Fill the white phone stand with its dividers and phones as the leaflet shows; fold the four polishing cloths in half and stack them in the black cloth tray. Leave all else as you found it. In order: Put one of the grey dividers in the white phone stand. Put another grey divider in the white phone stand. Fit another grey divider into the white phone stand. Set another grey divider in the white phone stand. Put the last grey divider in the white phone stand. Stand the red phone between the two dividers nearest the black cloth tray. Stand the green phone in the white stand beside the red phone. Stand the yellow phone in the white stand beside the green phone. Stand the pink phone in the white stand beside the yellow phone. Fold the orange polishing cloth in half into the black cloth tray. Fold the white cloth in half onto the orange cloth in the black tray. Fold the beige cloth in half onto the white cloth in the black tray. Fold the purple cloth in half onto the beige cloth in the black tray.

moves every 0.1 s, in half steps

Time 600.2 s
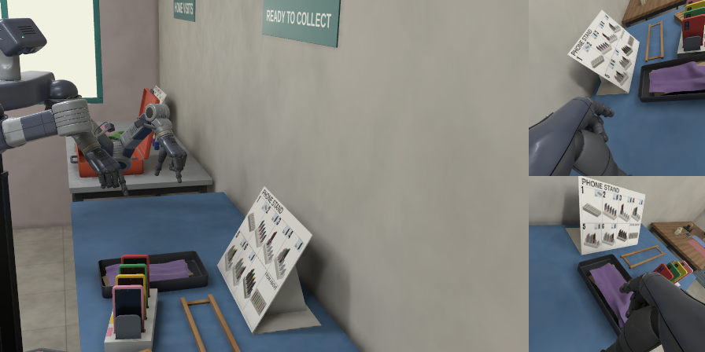C516 R386646699511599513576500436072t515488623i515606624m507544574r490540566l478539560e375577638 L423647742489598487423500564072t515512623i515394624m507456574r490460566l478461560e366647805

hold
hold
L499500499
hold
hold
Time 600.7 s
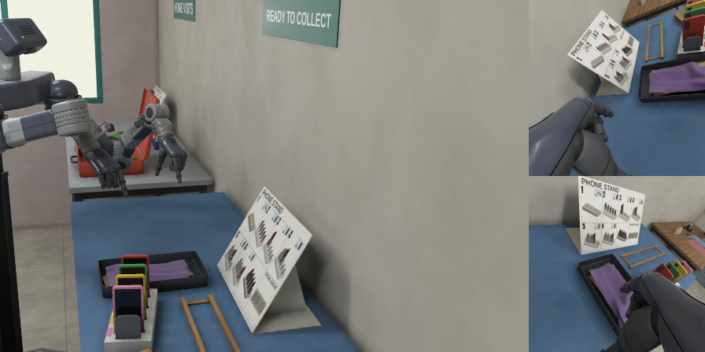C516 R386646699511599513576500436072t515488623i515606624m507544574r490540566l478539560e375577637 L423647741489598487423500564072t515512623i515394624m507456574r490460566l478461560e366647805

hold
hold
hold
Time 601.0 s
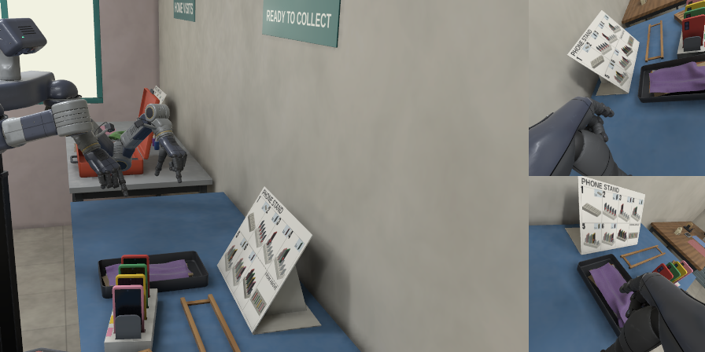C516 R386646699511599513576500436072t515488623i515606624m507544574r490540566l478539560e375577637 L423647741489598487423500564072t515512623i515394624m507456574r490460566l478461560e366647805

hold
hold
hold
hold
hold
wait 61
done
